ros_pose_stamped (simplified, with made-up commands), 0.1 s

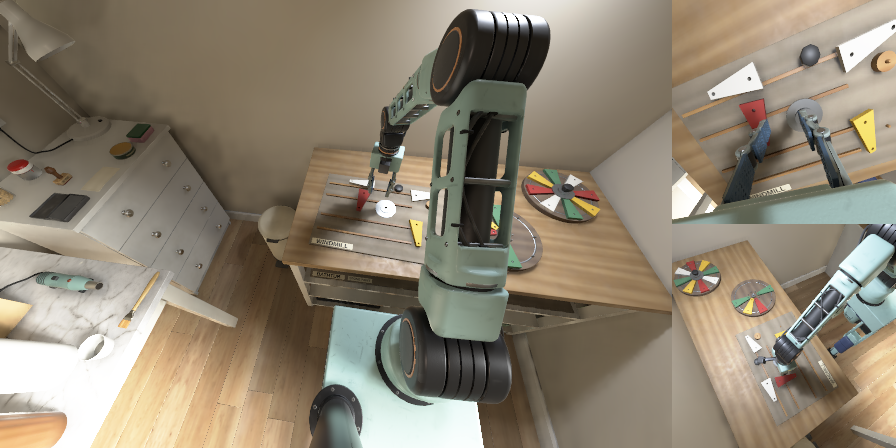R 568 64 872, 0 -1 -100, -15 -99 1, 51. Base. Camera -11 145 1507, 53 8 -84, 14 -99 0
pose: {position: {x: 0.5680, y: 0.0645, z: 0.8717}, orientation: {x: 0.997, y: -0.077, z: -0.001, w: 0.007}}
gripper: {position: 0.0514}
base: {forward: 0.0000, left: 0.0000, turn_left: 0.000}

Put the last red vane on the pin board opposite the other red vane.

pose: {position: {x: 0.5689, y: 0.1083, z: 0.8628}, orientation: {x: 0.997, y: -0.082, z: -0.003, w: 0.002}}
base: {forward: -0.0001, left: 0.0000, turn_left: 0.000}
